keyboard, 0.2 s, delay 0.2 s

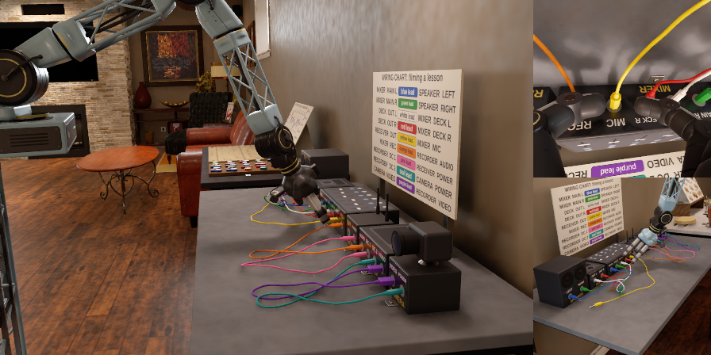R 151 412 1422, 49 84 23, -20 -15 97, 31, tips 0 -30 158, 30 124 157, 0 24 160, -30 124 158. Camera 469, -1 20 98, 100 3 0

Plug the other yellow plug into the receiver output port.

> a12 r13 w46 q4 j1 x5
